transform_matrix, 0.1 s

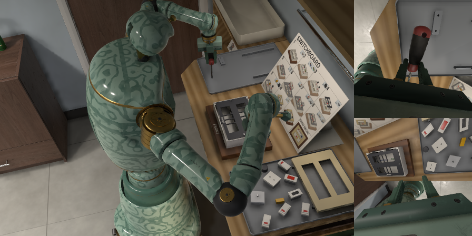R 399 -238 237, -2 31 -95, 3 -95 -31, 48. L 409 341 102, 2 -5 -100, 97 -24 3, 26. Base. Camera 85 -1005 1242, 6 67 -74, 97 -21 -11
right matrix: 0.999 0.031 -0.024 0.399 0.036 -0.950 0.310 -0.238 -0.013 -0.311 -0.950 0.237; gripper: 0.048
left matrix: 0.243 0.970 0.018 0.409 0.969 -0.242 -0.050 0.341 -0.044 0.029 -0.999 0.102; gripper: 0.026
base: 0.000 0.000 0.000

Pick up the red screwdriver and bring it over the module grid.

right matrix: 0.998 0.050 -0.044 0.407 0.065 -0.878 0.475 -0.186 -0.015 -0.477 -0.879 0.259
left matrix: 0.591 0.807 0.025 0.410 0.800 -0.582 -0.145 0.292 -0.103 0.106 -0.989 0.119; gripper: 0.000
